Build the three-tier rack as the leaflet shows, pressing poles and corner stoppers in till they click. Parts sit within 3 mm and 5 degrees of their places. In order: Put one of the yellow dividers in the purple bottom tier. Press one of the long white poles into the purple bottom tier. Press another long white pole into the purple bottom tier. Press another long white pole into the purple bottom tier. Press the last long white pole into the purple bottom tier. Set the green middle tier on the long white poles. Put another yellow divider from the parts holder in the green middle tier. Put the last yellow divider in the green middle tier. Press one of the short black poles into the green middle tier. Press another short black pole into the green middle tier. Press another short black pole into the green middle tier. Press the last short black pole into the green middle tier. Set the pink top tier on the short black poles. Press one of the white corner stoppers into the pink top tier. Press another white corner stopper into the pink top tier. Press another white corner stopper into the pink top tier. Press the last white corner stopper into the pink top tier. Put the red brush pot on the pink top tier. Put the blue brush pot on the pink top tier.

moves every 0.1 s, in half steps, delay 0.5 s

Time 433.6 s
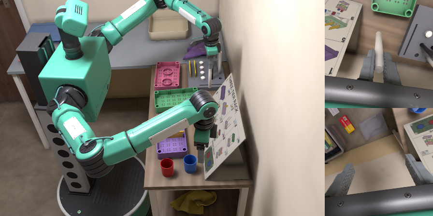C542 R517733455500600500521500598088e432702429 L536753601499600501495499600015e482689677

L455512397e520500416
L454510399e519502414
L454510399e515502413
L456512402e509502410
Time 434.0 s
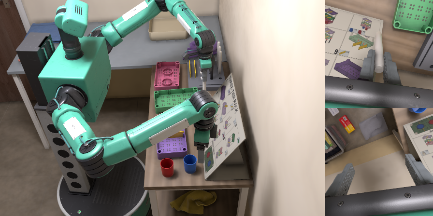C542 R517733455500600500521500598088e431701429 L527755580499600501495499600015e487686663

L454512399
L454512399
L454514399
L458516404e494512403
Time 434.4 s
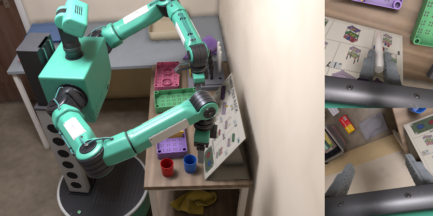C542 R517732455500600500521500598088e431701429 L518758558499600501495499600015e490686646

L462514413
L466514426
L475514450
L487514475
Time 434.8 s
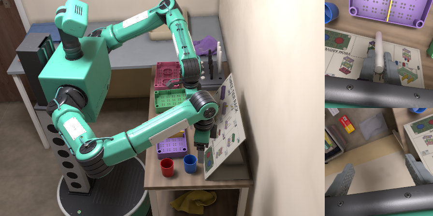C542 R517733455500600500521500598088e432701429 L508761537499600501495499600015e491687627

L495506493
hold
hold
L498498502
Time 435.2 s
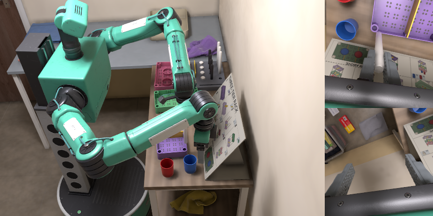C542 R517733455500600500521500598088e432701429 L502765521499600501495499600015e489690612

L498500502
L497510504
L497520504
L500526502
L500528502e502512488
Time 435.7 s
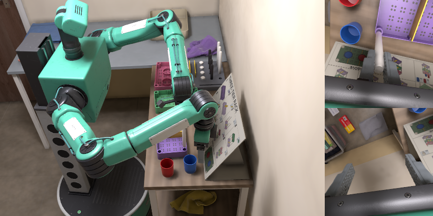C542 R517732455500600500521500598088e432701429 L501766520499600500495500600015e489690610

L498528502e502512488
L498526502
L498528502
L499528504500498500500
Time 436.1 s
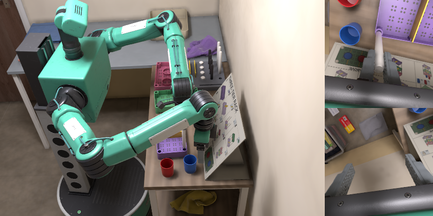C542 R517732455500600500521500598088e432701429 L501769520499600500495500600015e490692610

L497524504
L497522504
L500516502
L500506502
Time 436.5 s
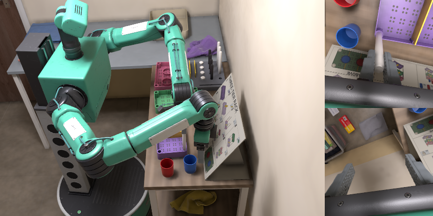C542 R517733455500600500521500598088e432701429 L501775519499600501495499600015e490695609

L500500502
L497494504500500500500
L497492504
hold
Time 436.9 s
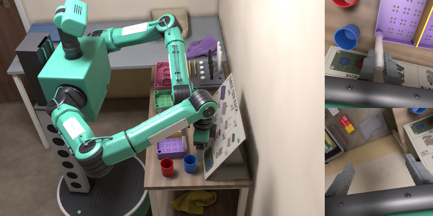C542 R516732456500600500521500598088e432701429 L501776520500600500494500600015e491695609

hold
hold
L498500502
L498504502502500500517
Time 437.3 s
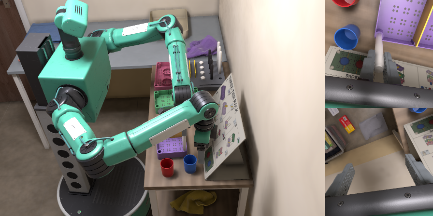C542 R517733455500600500521500598088e432701429 L501776519499600500494500600015e491695609

hold
L499500504
hold
L497496504
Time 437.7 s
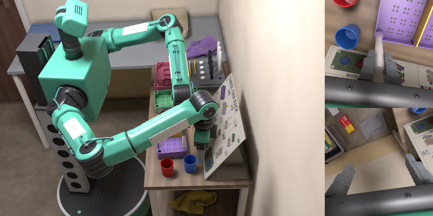C542 R517732455500600500521500598088e432701429 L501776519499600500494500600015e491695609

L498480502
L498460502e494482501
L499430504e489468506
L500406510e487460516
L508398530e490456533
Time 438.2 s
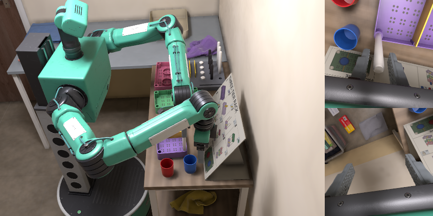C542 R517732455500600500521500598088e432701429 L501777520499600501494499600032e491696609

L518406554e494458552
L527428581e500470571
L532450596e504482584
L539470603e505492591
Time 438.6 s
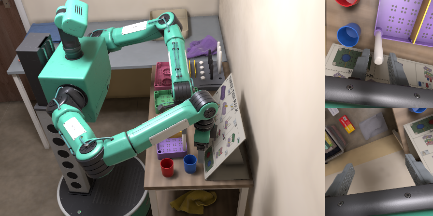C542 R517733455500600500521500598088e432701429 L501766520499600501494499600032e489689611

L540484608e505498591
L538494607500500500500e502506592
L538500607e499510589
L540506610e497514587
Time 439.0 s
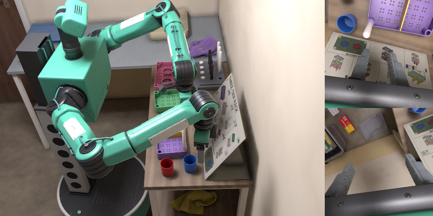C542 R517733455500600500521500598088e432701429 L506749532500600501494499600032e488681625

L540508610e496518585
L540512610e492520582
L538514607e489522577
L538514607e488522573
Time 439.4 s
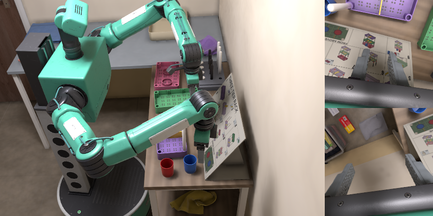C542 R517733455500600500521500598088e432702429 L514747553499600500495500600032e488681645

L538514607e486526571
L540516610e483524568
L540516610e481526564
L540514608e480524559
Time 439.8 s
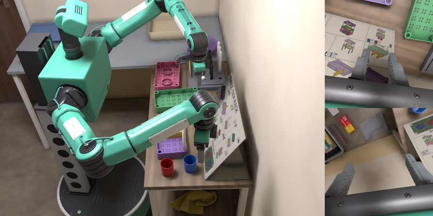C542 R517733455500600500521500598088e432702429 L523749576499600500494500600032e486685664

L538516607e479524555
L538516607e480524549
L538516607e481526545
L538516607e482524539
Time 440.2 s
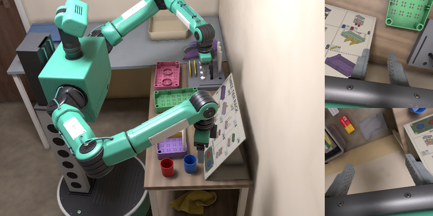C542 R517732455500600500521500598088e431701429 L532752598499600500494500600032e482689679

L538516605
L538516605
L538518605
L538518605e490520520
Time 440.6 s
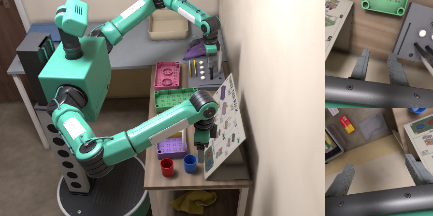C542 R517732455500600500521500598088e431701429 L540756620499600500494500600032e477694691

L537518603e493516515
L535518594e498520510
L527520579e503520505
L517522548e504514499
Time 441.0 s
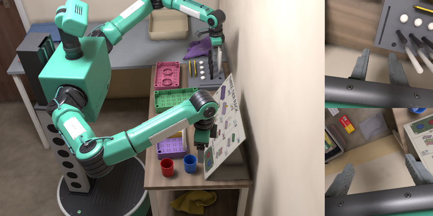C542 R517732456500600500521500598088e432701429 L549760642499600500495500600032e473700698

L506520522
L499512504
L498502502
hold
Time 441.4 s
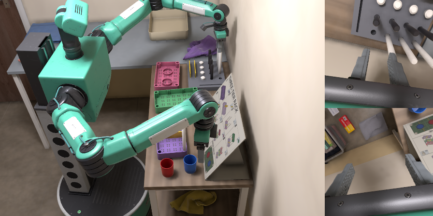C542 R517732456500600500521500598088e431701429 L557764662499600500494500600032e472704702

hold
L498514500
L498530500500502500500
L498548500
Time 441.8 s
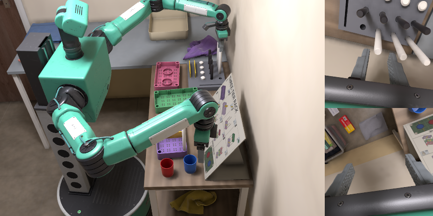C542 R517732456500600500521500598088e432702429 L558768667499600500495500600032e472705702

L500552500
L498546500
L498528500
L498512500
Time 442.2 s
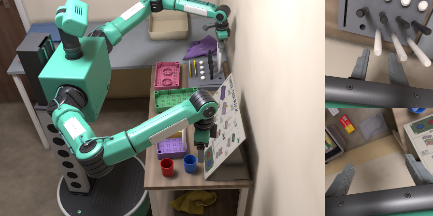C542 R517732456500600500521500598088e432702429 L558771667499600500495500600032e472706702

L498502500
hold
L498498500500500500468
hold
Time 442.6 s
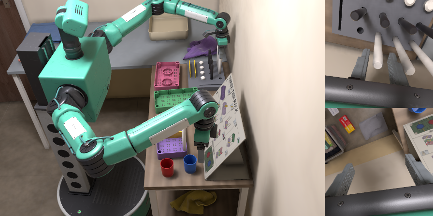C542 R517732456500600500521500598088e432702429 L559780667499600500495500600032e473710702

hold
hold
hold
hold
L496482499e501486494
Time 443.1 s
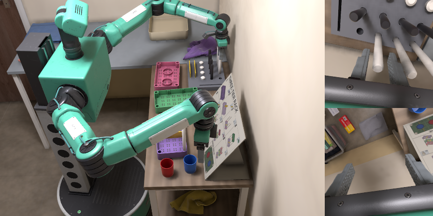C542 R517732456500600500521500598088e432702429 L559781667499600500495500600017e473711702

L496460499
L496428497
L495406495
L487394483
L479396469e496456487
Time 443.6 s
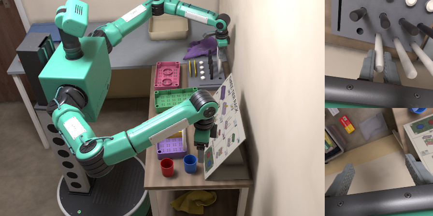C542 R517732456500600500521500598088e432702429 L559781667499600500495500600015e473710702

L469408451
L460420435
L453438419
L448456412e501472484
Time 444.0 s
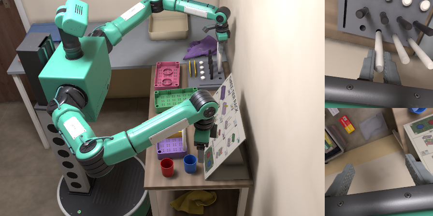C542 R517732456500600500521500598088e431701429 L558765666499600500495500600015e471703702

L445472408e506474481
L443482405e508478479
L444492403e513484476
L444500403e516486472
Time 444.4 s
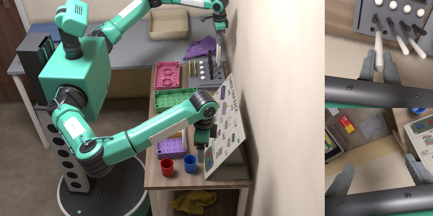C542 R517732456500600500521500598088e432701429 L552747655499600501495499600015e470696700

L444506403e518486469
L443510405e519486465
L443512405e522486460
L443514405e525488454
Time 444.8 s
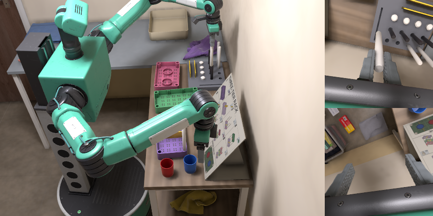C542 R517732456500600500521500598088e432701429 L541742636499600501495499600015e471691697

L443516405e526486450
L443518405e527488444
L443516405e528488440
L443516405e529488434
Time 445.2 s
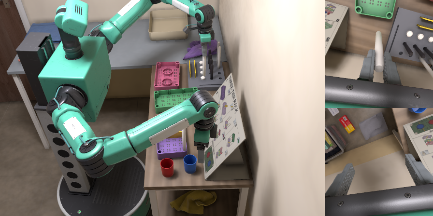C542 R517733455500600500521500598088e432702429 L529744616499600501495499600015e474687690

L443516405e528488430
L443518407e525490425
L443518407e524492421
L443516405e522492417
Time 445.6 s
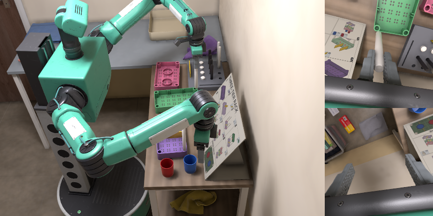C542 R517733455500600500521500598088e432702429 L518748596499600501495499600015e479684678

L443516405e519494412
L445518406e516496409
L445518408
L445516408
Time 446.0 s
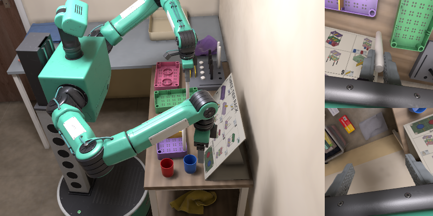C542 R517733455500600500521500598088e432702429 L506752576499600501495499600015e484681663

L443518407
L443520407e499504402
L443520407e493504401
L446520410e491510402
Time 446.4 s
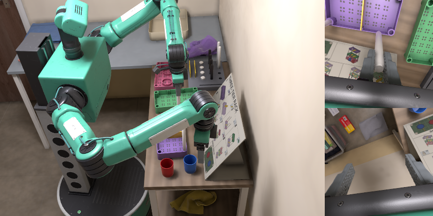C542 R517733455500600500521500598088e432701429 L495755556499600501495499600015e487679644

L451520419e491516413
L458520433e490516427
L472516458
L484514478
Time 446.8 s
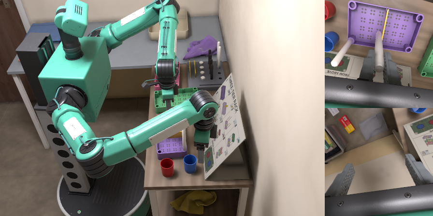C542 R517733455500600500521500598088e432701429 L483760536499600501495499600015e487680623

L493508495
hold
hold
hold
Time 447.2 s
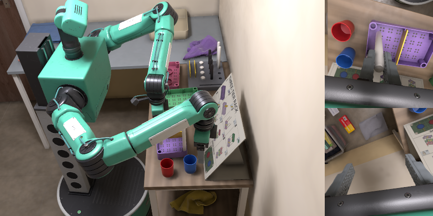C542 R517733455500600500521500598088e432701429 L474764520499600501495499600015e485682608

hold
hold
L499498504
hold
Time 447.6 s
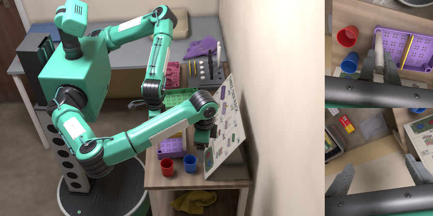C542 R517733455500600500521500598088e432701429 L472766518499600501495499600015e485683607

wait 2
L498508502
L498520502
L498526502
L500526502
L500526502
L498528502
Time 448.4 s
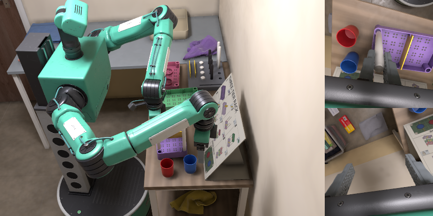C542 R517733455500600500521500598088e432701429 L473766518499600501495499600015e485683607

L498528502
L500526502
L500522502e500510490
L500522502
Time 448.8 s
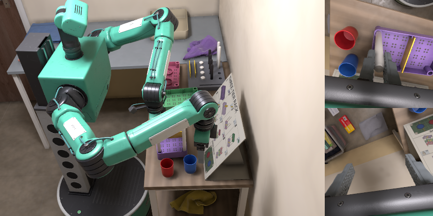C542 R517733455500600500521500598088e432701429 L473771518499600501495499600015e486686605

L500516502
L500506502
L499500504
L497494504
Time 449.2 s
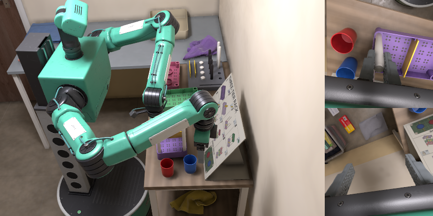C542 R517732455500600500521500598088e432701429 L473776518499600501495499600015e486688604

L497492504
hold
hold
hold
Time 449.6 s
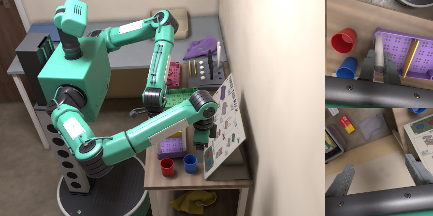C542 R517733455500600500521500598088e432702429 L473776518499600501495499600015e486688604

L500500502
L500504502502500498517
hold
hold
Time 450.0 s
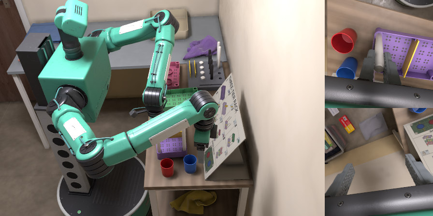C542 R517732455500600500521500598088e432701429 L472776518499600500495500600015e486688605

hold
L497496504
L498482502
L498460502
L499428506
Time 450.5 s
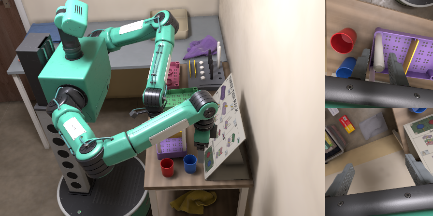C542 R517732455500600500521500598088e432701429 L473776518499600501495499600032e486688604

L502404513e489460526
L514400531e491456545
L524410554e498462565
L538432579e506474585
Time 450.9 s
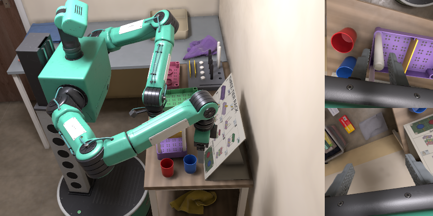C542 R517733455500600500521500598088e432701429 L473773518499600501495499600032e486686605

L545452592e508486595
L550470599e509496600
L551480602500500500500e507502599
L551490602e505508599
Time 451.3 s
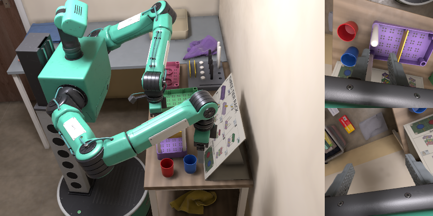C542 R517732455500600500521500598088e432701429 L477752526500600501495499600032e484677614

L551498604e504516596
L551502604e500520594
L551504604e496520593
L551508604e491522590
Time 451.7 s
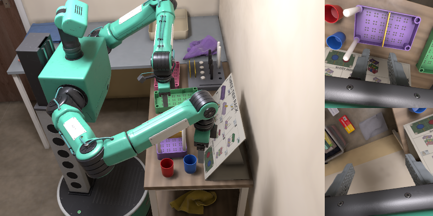C542 R517732455500600500521500598088e432701429 L486746543499600501495499600032e485675635

L551510604e489526586
L551512602e486530583
L551512602e483528578
L551514604e481530574
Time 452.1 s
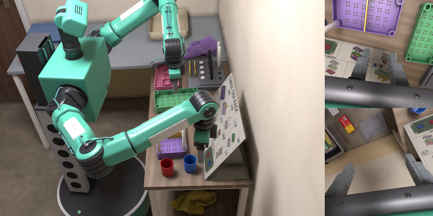C542 R517732455500600500521500598088e432701429 L498747567499600500495500600032e485678656

L553512604e478530571
L551514604e477532565
L551512602e476530559
L551512602e477530555
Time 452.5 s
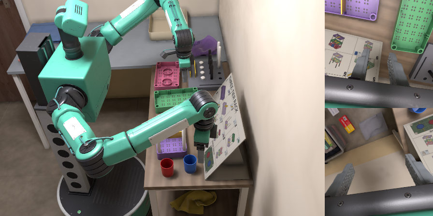C542 R517733455500600500521500598088e432702429 L510750588499600500496500600032e481684674

L551512602e478528549
L549514601e479528545
L549514601e480528539
L551514602e481526533
